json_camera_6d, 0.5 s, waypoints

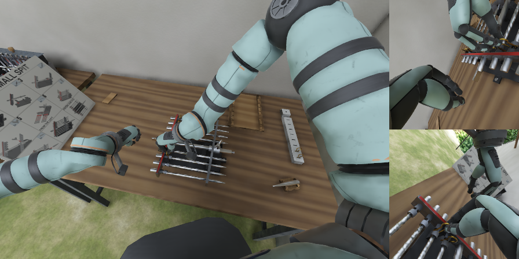R -100 79 569, -7 59 80, -98 -19 6, 0, tips 12 35 105, 15 44 106, 3 44 105. L -217 40 567, -16 32 93, -48 80 -36, 3, tips 13 -32 105, 18 -47 105, 3 -47 105. Base. Camera 612, 2 -63 -78
{"right": {"position": [-0.100, 0.079, 0.569], "rotation": [-0.182, 0.782, -0.596, -0.981, -0.186, 0.055], "gripper": 0.000, "thumb": [0.012, 0.035, 0.105], "index": [0.015, 0.044, 0.106], "middle": [0.003, 0.044, 0.105]}, "left": {"position": [-0.217, 0.040, 0.567], "rotation": [0.864, 0.502, -0.029, -0.478, 0.802, -0.359], "gripper": 0.003, "thumb": [0.013, -0.032, 0.105], "index": [0.018, -0.047, 0.105], "middle": [0.003, -0.047, 0.105]}, "base": [0.000, 0.000, 0.000]}

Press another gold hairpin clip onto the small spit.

{"right": {"position": [-0.100, 0.075, 0.562], "rotation": [-0.180, 0.778, -0.602, -0.982, -0.180, 0.062], "gripper": 0.000, "thumb": [0.012, 0.043, 0.102], "index": [0.017, 0.038, 0.104], "middle": [0.004, 0.041, 0.103]}, "left": {"position": [-0.218, 0.040, 0.567], "rotation": [0.864, 0.502, -0.029, -0.478, 0.802, -0.359], "gripper": 0.003, "thumb": [0.014, -0.032, 0.105], "index": [0.018, -0.047, 0.105], "middle": [0.003, -0.046, 0.105]}, "base": [0.000, 0.000, 0.000]}
